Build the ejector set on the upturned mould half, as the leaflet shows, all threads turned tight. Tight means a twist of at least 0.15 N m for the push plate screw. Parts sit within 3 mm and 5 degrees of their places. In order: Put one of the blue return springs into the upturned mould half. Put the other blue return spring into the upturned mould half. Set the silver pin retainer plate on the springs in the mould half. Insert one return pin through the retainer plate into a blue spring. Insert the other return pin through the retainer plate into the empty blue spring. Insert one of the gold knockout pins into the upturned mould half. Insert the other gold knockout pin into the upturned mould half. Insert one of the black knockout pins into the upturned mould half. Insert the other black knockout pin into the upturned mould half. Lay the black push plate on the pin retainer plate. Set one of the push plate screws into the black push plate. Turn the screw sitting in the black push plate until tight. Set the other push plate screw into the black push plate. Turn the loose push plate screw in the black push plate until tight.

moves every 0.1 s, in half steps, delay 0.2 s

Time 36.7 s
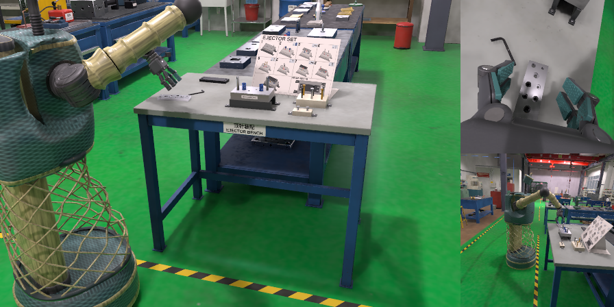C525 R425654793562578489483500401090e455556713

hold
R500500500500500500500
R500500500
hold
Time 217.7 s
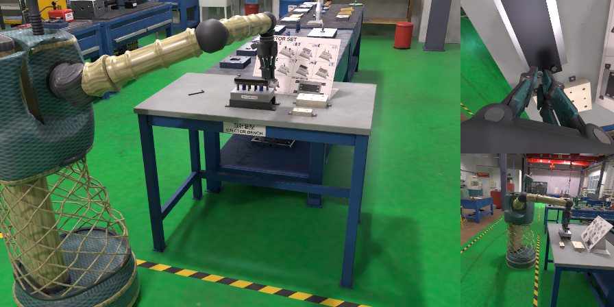C525 R537634749503600495587500550011e480570645

R485498499500602500500
R486498502500602500500
R487498505499602502500
R487498507499604502500
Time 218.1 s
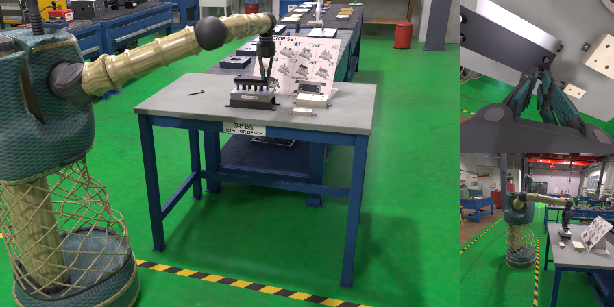C525 R534634749498600495594500465011e479567646

R488498510500604500500
R490498511500602500500
R493496510500604500500
R495496511500590500500
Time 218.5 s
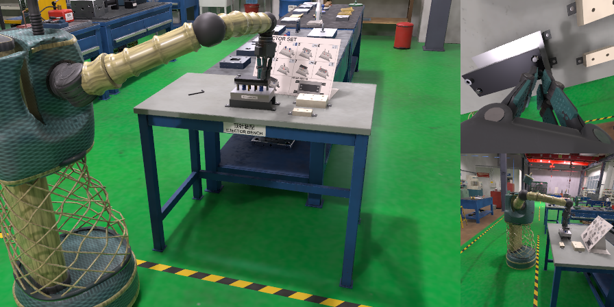C525 R532634750495600497551500414011e478565647

R496496504500552500500
hold
hold
R496498494500454500510
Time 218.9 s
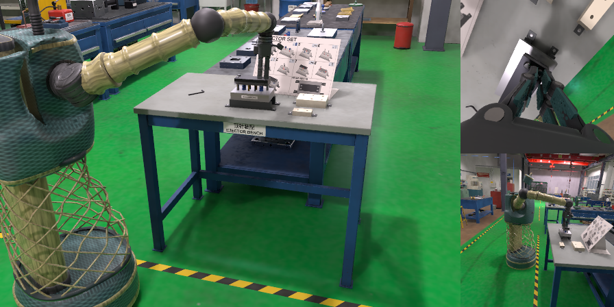C525 R532634752494600501493500400011e477562648

R497500487500410500507
R500502487499394502500
R505502489500396500500
R506502492500398500500
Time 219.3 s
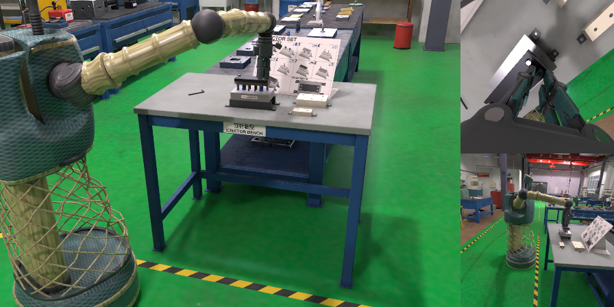C525 R532634750495600498534500406018e478564646

R508498493500398500500
R509498496498396499500
R510500498498396499500
R512498499500398500500
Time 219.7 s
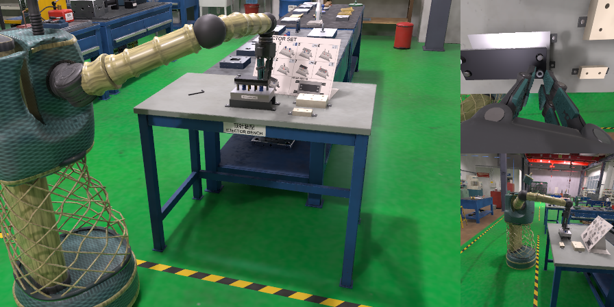C525 R533634749497600495586500448018e479567646

R512498499500398500500
R510498503500398500500
R507500504500424500500
R504500502500466500500
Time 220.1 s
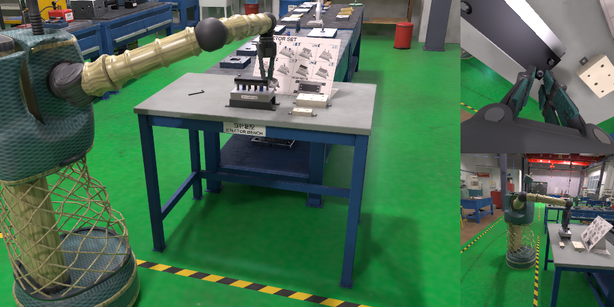C525 R536634748502600494597500523018e480570645

hold
hold
R493498501500544500482
R487498498500586500500
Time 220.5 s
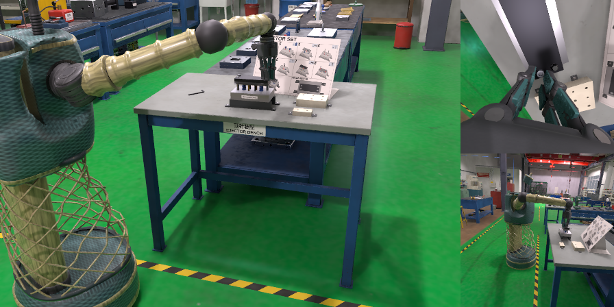C525 R537634749503600495584500555018e480571645

R485498499500602500500
R485498499500604500500
R484496501500602500500
R485496504500602500500e497492501
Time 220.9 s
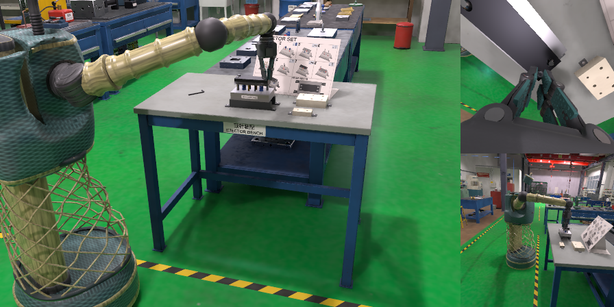C525 R535634748500600494600500498012e479568646

R486496506500604500500
R487496509500602500500
R488496510500600500500
R492496507500568500500
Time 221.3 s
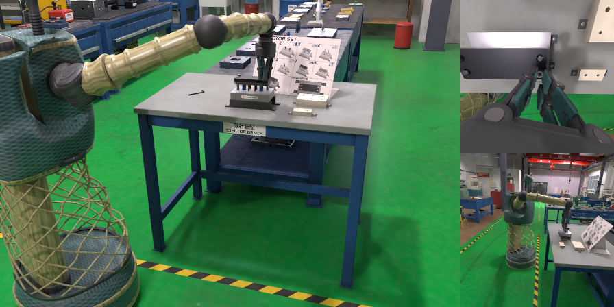C525 R533634749496600496576500435012e479567646

R495496502500528500500
hold
hold
R500496496499456502510
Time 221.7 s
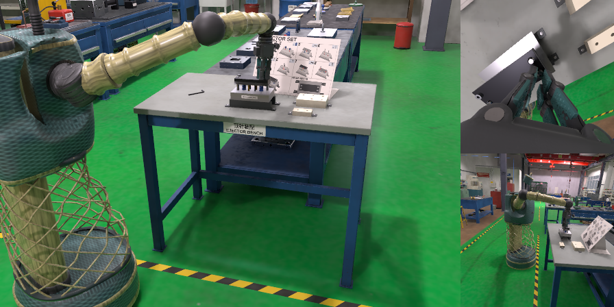C525 R532634751495600498536500407012e478564647

R503496490499412502506
R505496489500396500500
R506498492500396500500
R509500496500396500500
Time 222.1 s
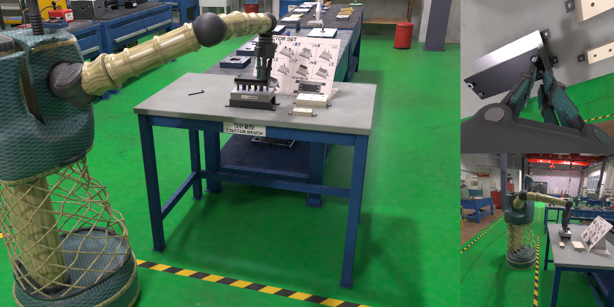C525 R533634750495600496562500422021e479566647

R512502499500398500500
R512498499500396500500
R511498501501398498500
R510500503501400498500
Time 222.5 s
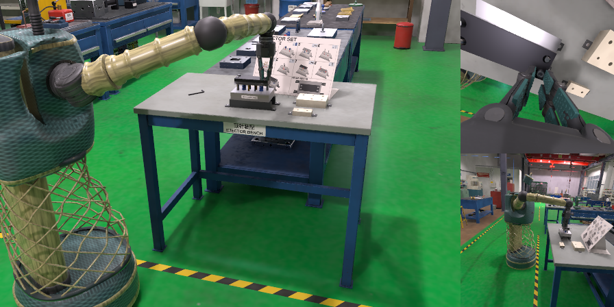C525 R535634749499600494599500488018e480569646

R507500504500432500500
R503498504500472500500
hold
hold
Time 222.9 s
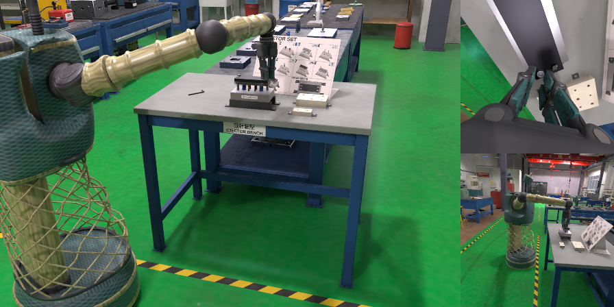C525 R537634749503600495584500554018e480571645

R493498496500544500482
R488500496500586500500
R486498497498602499500
R485498499500604500500
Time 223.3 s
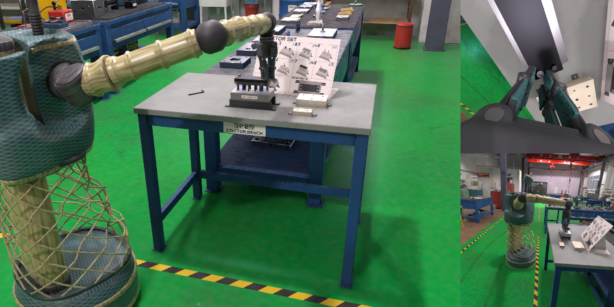C525 R537634749503600495590500544015e480571645

R484500501499602502500
R485500504499602502500
R486500506500602500500
R487500509500602500500e496490503
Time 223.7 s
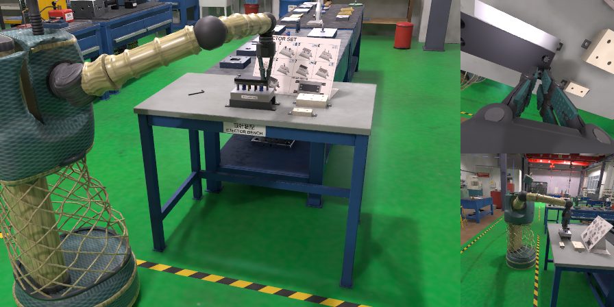C525 R534634749498600495595500469011e479568646

R488498510499600502500e497492505
R492498507499568502500
R495498502500528500500
hold
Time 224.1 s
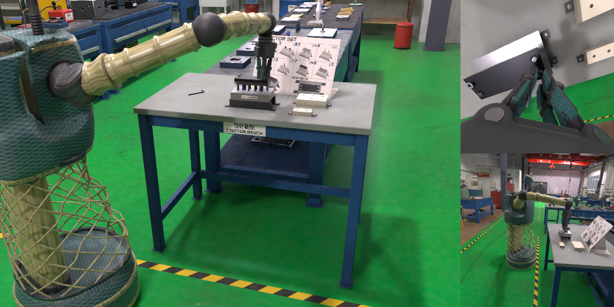C525 R532634750495600497547500412011e478565646

hold
R500498496499456502510
R503498490499412502507
R505500489500398500500
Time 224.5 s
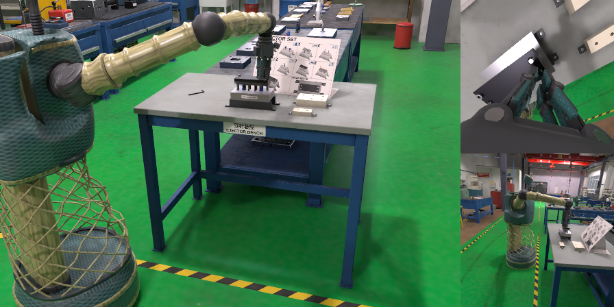C525 R532634751495600498536500407011e478564646

R508500493500398500500
R509500496498396499500
R512500499498396499500
R512498499500398500500
